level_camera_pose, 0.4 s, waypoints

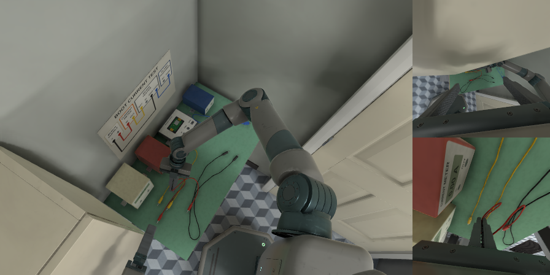R -121 1257 268, -16 88 -44, 97 7 -23, 3. L -153 831 9, 8 76 64, 37 -62 69, 128. Base. Camera 1311, 2 92 38, 100 -3 0
R470814317484588456597507477003 L462708252508576564537438569128 B500500500

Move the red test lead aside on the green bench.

R487816327497597477597509523005
